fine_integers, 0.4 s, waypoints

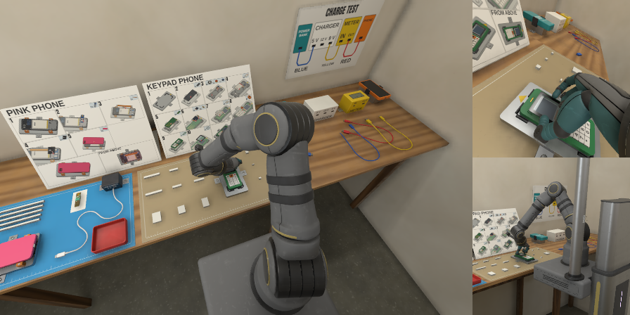R 473 5 26, 36 1 -93, 0 -100 -1, 23, tips 14 14 91, 14 63 91, 6 37 55. Base. Camera 11 134 692, 59 -21 -78, -33 -94 0
47267,475,2628,-30742,63,-5785,2341,1369,1428,9075,1403,6344,9133,568,3714,5497,0,0,0

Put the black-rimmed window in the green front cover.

47239,504,2270,-30633,86,-5839,855,1395,1809,8968,1374,6003,9063,565,3709,5569,3,-3,0
